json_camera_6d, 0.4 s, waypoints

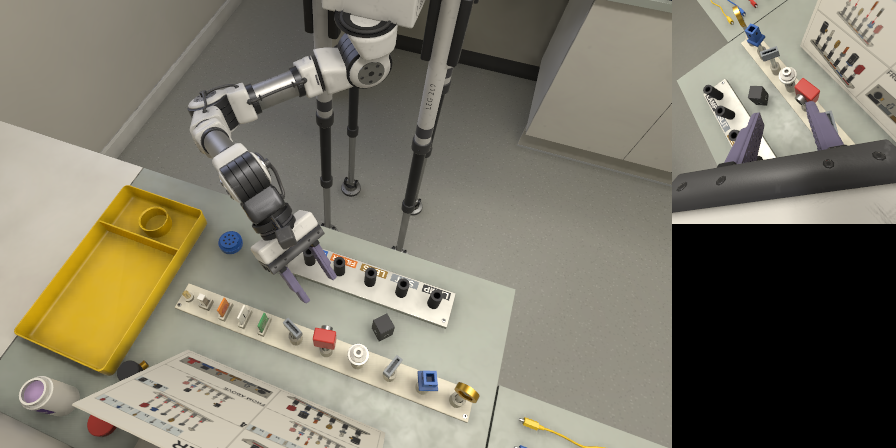R -34 105 774, 48 80 36, -73 59 -33, 52. Base. Camera 903, -1 -50 -86
{"arm": {"position": [-0.034, 0.105, 0.774], "rotation": [0.479, 0.107, -0.871, -0.733, 0.595, -0.330], "gripper": 0.052}, "base": [0.000, 0.000, 0.000]}

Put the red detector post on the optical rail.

{"arm": {"position": [-0.051, 0.166, 0.778], "rotation": [0.693, -0.146, -0.706, -0.308, 0.825, -0.474], "gripper": 0.052}, "base": [0.000, 0.000, 0.000]}
